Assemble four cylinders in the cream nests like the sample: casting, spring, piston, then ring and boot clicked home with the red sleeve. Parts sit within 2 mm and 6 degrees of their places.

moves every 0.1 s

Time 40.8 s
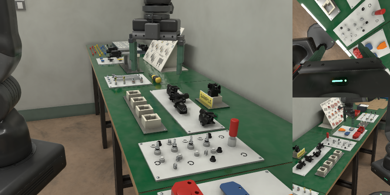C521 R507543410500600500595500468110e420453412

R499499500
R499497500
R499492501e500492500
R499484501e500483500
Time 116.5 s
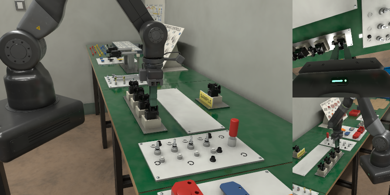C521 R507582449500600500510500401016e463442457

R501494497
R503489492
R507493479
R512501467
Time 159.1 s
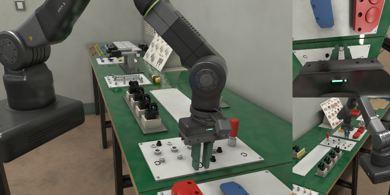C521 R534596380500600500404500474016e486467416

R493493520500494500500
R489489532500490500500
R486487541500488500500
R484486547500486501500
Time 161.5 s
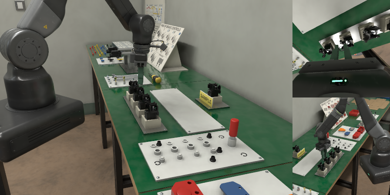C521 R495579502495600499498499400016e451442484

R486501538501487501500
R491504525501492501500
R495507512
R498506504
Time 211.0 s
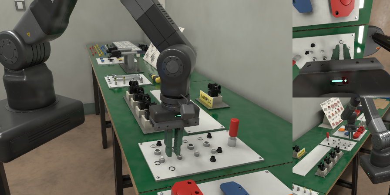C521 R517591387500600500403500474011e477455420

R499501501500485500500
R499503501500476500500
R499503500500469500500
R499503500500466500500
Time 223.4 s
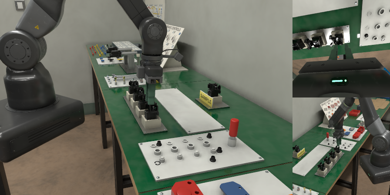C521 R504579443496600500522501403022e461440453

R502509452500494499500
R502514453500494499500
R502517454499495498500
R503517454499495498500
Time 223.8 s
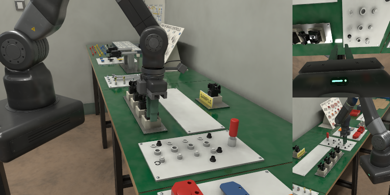C521 R505585422498600500531501405022e467444441

R502517454500494499500
R502517455500494499500
R502516457499495499500
R502514461499496499500
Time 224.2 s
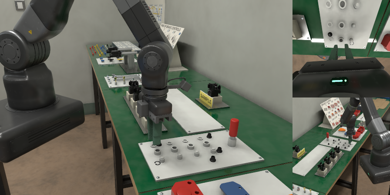C521 R506593402499600500539501408022e474451427

R501511471499496499500
R500507482
R500503492500499500500
hold
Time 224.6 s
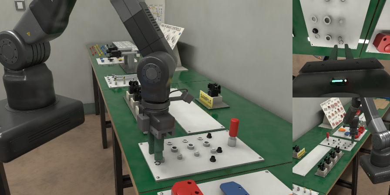C521 R506596392500600500543500410022e476455421

hold
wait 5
R500499501
hold
hold
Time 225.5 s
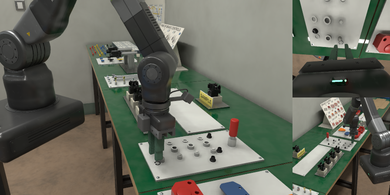C521 R507596393500600500543500410022e476455421

hold
R499507501
R499513501
R500514501
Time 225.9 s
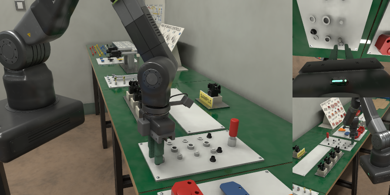C521 R507600393500600500543500410022e478457420

R500511500
R499506500
R499502500
R502500495
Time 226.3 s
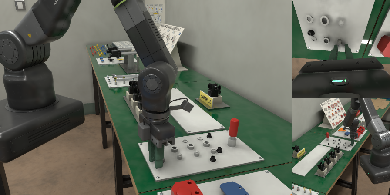C521 R507602392500600500543500410022e480459419

R505500489
R508500483
R509500479
R510500477
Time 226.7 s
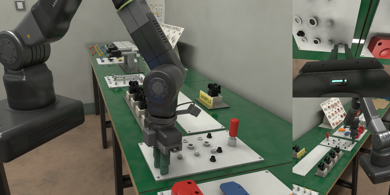C521 R510602384500600500543500410021e480461415

R510500478
R509500481
R507500485
R504500490
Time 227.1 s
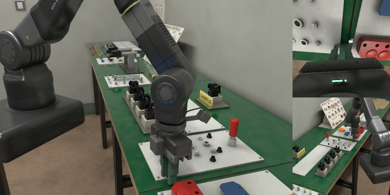C521 R514602376500600501543501410022e481464411

R502500496
hold
hold
hold
R499500502
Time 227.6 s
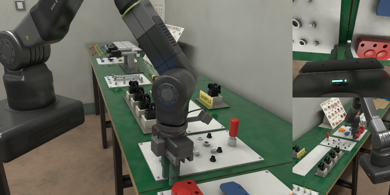C521 R514602376500600500543500410022e481464410

R499498503
R499492503
R499486501500503500500
R499489500500520500500
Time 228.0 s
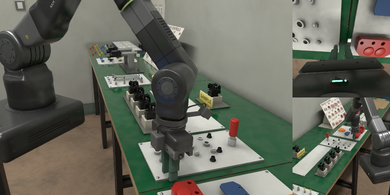C521 R514598376500600500537500407022e479462411

R499495500499537500500
R499499501499544500500
R500500501500545500500
R500500501500546500500
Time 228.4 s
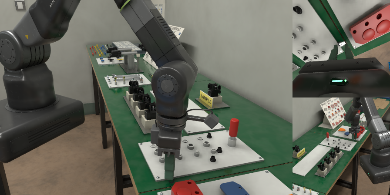C521 R514598376500600500472500404022e479461411

R499500501500546500500
R499499501500545499500
R499499500500545499500
R499500500500546500500
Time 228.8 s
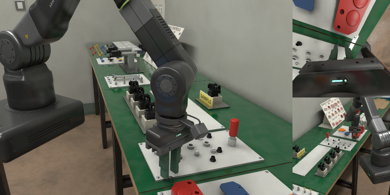C521 R514598376500600500417500444022e479461411

R500500501500543500500
R502502500500526500500
R503505498500509500500
R503506498
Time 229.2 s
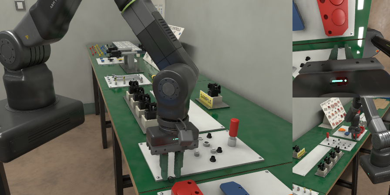C521 R515600375500600500403500474022e480462411

R503504498
R501505500
R499508501
R499507502
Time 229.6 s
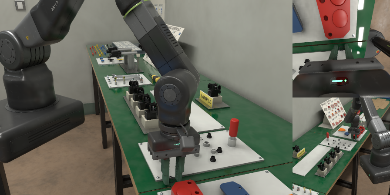C521 R516603375500600500403500474022e481465410

R499504503
R499502503
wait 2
R499500501500500500491
hold
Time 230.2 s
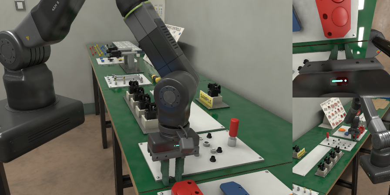C521 R516604376500600500403500474022e482465410

hold
hold
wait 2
R500495500500500500496
R500488500
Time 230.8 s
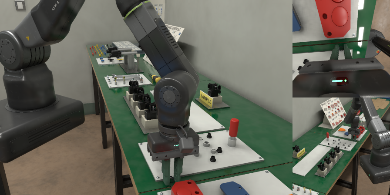C521 R516603376500600500403500474016e482465410

R500483500
R499483500
R499487500
hold
